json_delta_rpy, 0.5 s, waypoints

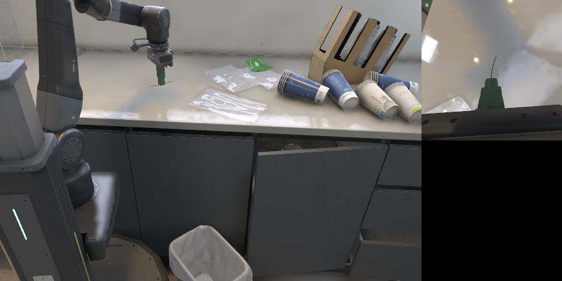R 430 -274 868, 0 0 -100, 88 48 0, 0. Camera -759 -367 1422, 82 -6 -57, -7 -100 1

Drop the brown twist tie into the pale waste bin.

{"arm": {"position": {"x": -16.3, "y": -8.6, "z": 1.5}, "rotation": {"roll": -0.1, "pitch": 0.0, "yaw": 0.0}}}
